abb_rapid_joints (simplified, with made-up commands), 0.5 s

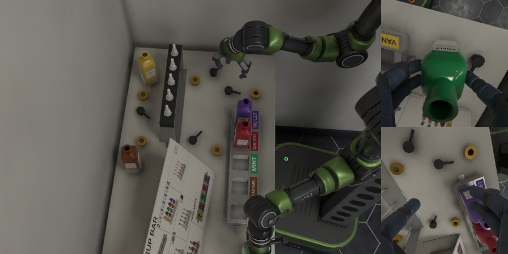R joints -22 0 116 -17 -82 -156, 480 -92 224, -4 -1 -100, -100 9 4, 68, tips 0 -43 146, 12 42 147, -12 42 147. L joints 44 -17 116 -35 -83 -115, 258 471 130, 1 -3 -100, -34 94 -3, 52, tips 0 33 146, 12 -36 147, -12 -35 146. Torso joints 766. Base. Camera 366 734 1548, 13 -39 -91, -96 -28 -1
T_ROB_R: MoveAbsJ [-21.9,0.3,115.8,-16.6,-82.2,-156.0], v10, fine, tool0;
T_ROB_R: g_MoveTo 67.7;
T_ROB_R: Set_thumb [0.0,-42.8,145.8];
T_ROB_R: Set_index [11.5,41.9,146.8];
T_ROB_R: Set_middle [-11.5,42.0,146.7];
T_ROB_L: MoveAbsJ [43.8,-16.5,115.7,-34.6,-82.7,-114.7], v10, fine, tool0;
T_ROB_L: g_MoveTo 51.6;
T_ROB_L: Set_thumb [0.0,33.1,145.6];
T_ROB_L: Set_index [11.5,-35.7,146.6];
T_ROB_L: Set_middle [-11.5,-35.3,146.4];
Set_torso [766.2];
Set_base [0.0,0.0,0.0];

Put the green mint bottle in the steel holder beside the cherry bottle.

T_ROB_R: MoveAbsJ [-21.9,0.3,115.8,-16.5,-82.1,-156.0], v10, fine, tool0;
T_ROB_R: g_MoveTo 67.9;
T_ROB_R: Set_thumb [0.0,-42.7,145.8];
T_ROB_R: Set_index [11.5,42.3,146.8];
T_ROB_R: Set_middle [-11.5,42.5,146.7];
T_ROB_L: MoveAbsJ [43.0,-15.7,121.5,-34.5,-88.5,-118.1], v50, fine, tool0;
T_ROB_L: g_MoveTo 34.0;
T_ROB_L: Set_thumb [0.0,6.2,136.2];
T_ROB_L: Set_index [11.5,-11.6,141.0];
T_ROB_L: Set_middle [-11.5,-11.5,140.8];
